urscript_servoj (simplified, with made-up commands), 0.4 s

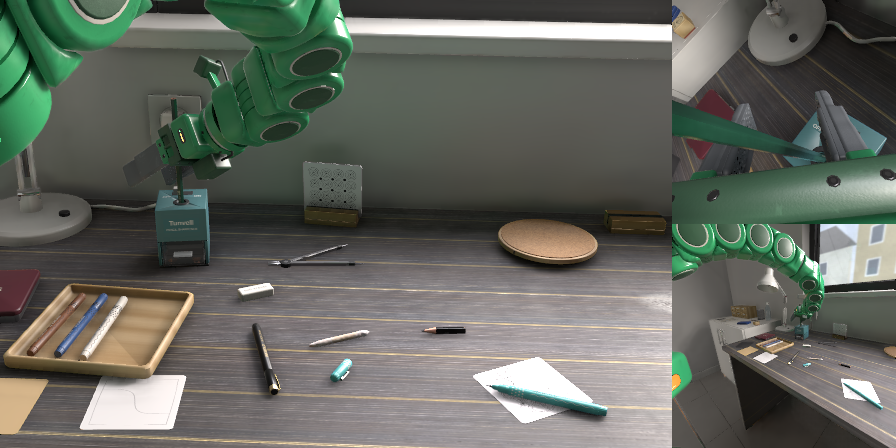R joints -32 22 1 14 58 24 84, 584 613 126, -41 71 -57, 91 31 -27, 56. Camera 182 -304 489, 56 72 -41, 80 -61 1
servoj([-0.5529, 0.3852, 0.0157, 0.2363, 1.0204, 0.4240, 1.4608])
rq_move(102)

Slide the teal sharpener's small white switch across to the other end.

servoj([-0.5528, 0.3896, 0.0163, 0.2336, 1.0203, 0.4238, 1.4578])
